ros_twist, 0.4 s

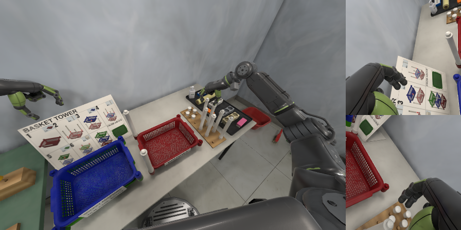R 547 -292 280, 0 1 -100, 63 78 0, 51, tips 15 14 125, 24 80 125, 6 80 125, -10 40 66, -22 39 59. L 477 382 403, -1 0 -100, -85 52 0, 65, tips 15 -7 124, 24 -86 125, 6 -87 125, -10 -40 66, -21 -39 60. Base. Head -10 47. Camera 102 -14 694, 67 -12 -73, -17 -98 0

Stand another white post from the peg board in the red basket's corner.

right_twist: {linear: {x: 0.012, y: -0.016, z: -0.020}, angular: {x: 0.00, y: 0.00, z: -0.02}}
right_gripper: {position: 0.051}
right_thumb: {thumb_x: 0.000, thumb_y: 0.000, thumb_z: 0.000}
right_index: {index_x: 0.000, index_y: 0.000, index_z: 0.000}
right_middle: {middle_x: 0.000, middle_y: 0.000, middle_z: 0.000}
right_ring: {ring_x: 0.000, ring_y: 0.000, ring_z: 0.000}
right_little: {little_x: 0.000, little_y: 0.000, little_z: 0.000}
left_twist: {linear: {x: 0.000, y: 0.000, z: 0.000}, angular: {x: 0.00, y: 0.00, z: 0.00}}
left_gripper: {position: 0.065}
left_thumb: {thumb_x: 0.000, thumb_y: 0.000, thumb_z: 0.000}
left_index: {index_x: 0.000, index_y: 0.000, index_z: 0.000}
left_middle: {middle_x: 0.000, middle_y: 0.000, middle_z: 0.000}
left_ring: {ring_x: 0.000, ring_y: 0.000, ring_z: 0.000}
left_little: {little_x: 0.000, little_y: 0.000, little_z: 0.000}
cmd_vel: {linear: {x: 0.000, y: 0.000}, angular: {z: 0.000}}
head: {pan: 0.00, tilt: 0.00}
